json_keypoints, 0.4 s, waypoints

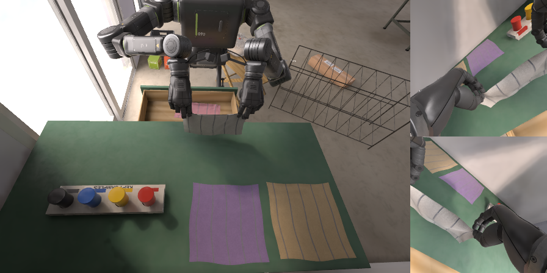R 587 -104 981, 1 2 -100, 100 6 1, 0, tips 16 40 122, 24 53 124, 6 52 123, -10 43 56, -22 42 51. L 588 99 982, 1 -2 -100, -100 7 -2, 0, tips 16 -40 123, 24 -52 125, 6 -51 124, -10 -43 56, -22 -42 51. Base. Camera 1052 -80 1529, -55 6 -83, 3 100 6
{"right": {"points": [585.7, -106.4, 1101.2, 577.3, -104.6, 981.1, 597.2, -103.3, 981.4], "thumb": [16.4, 40.3, 122.5], "index": [23.7, 52.9, 124.2], "middle": [5.5, 51.8, 123.2], "ring": [-10.4, 42.5, 56.2], "little": [-21.9, 41.9, 51.1]}, "left": {"points": [586.0, 101.3, 1102.4, 577.8, 100.0, 982.2, 597.7, 98.5, 982.6], "thumb": [15.9, -40.2, 122.8], "index": [23.8, -51.7, 125.1], "middle": [5.6, -51.1, 123.7], "ring": [-9.7, -42.8, 56.1], "little": [-22.0, -41.8, 50.7]}, "base": [0.0, 0.0, 0.000]}

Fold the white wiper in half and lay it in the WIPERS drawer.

{"right": {"points": [539.1, -132.0, 1101.3, 530.1, -130.4, 981.2, 550.1, -129.1, 981.4], "thumb": [16.8, 48.0, 119.5], "index": [22.6, 48.4, 122.4], "middle": [5.4, 49.5, 121.8], "ring": [-10.6, 42.8, 56.1], "little": [-21.5, 41.9, 51.0]}, "left": {"points": [538.5, 74.8, 1102.8, 529.7, 73.4, 982.7, 549.7, 72.0, 982.9], "thumb": [16.8, -48.8, 119.9], "index": [22.3, -45.7, 122.9], "middle": [5.4, -47.2, 121.8], "ring": [-9.8, -43.0, 56.0], "little": [-21.7, -41.8, 50.6]}}
